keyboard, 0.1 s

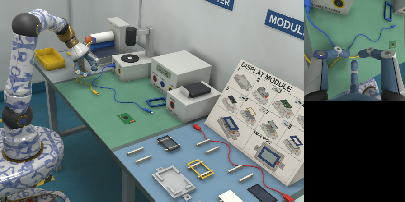R -224 768 1496, 58 81 -12, -1 -14 -99, 24, tips 0 -20 133, 17 10 133, -18 10 133. Base. Camera 847, 3 52 85, 100 -6 0

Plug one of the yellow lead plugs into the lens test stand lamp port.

> a2 f5 s8 k2 e3 j1
